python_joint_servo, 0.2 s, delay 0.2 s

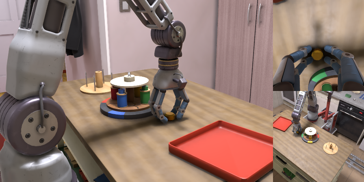R joints -12 14 124 0 41 -167, 722 88 17, 0 0 -100, -100 3 0, 33, tips 19 -25 147, 18 24 146, -18 24 146, -18 -24 147. Torso joints 323. Base. Camera 251 -664 373, 42 86 -30, 89 -44 -4
arm.servo_j([-0.208, 0.250, 2.171, 0.002, 0.717, -2.906])
arm.gripper.move(0.033)
arm.move_thumb(0.019, -0.025, 0.147)
arm.move_index(0.018, 0.024, 0.146)
arm.move_middle(-0.018, 0.024, 0.146)
arm.move_ring(-0.018, -0.024, 0.147)
torso.move(0.323)
base.move(0.000, 0.000, 0.000)

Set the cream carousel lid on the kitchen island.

arm.servo_j([-0.208, 0.230, 2.159, 0.002, 0.748, -2.906])
arm.gripper.move(0.032)
arm.move_thumb(0.019, -0.024, 0.147)
arm.move_index(0.018, 0.024, 0.147)
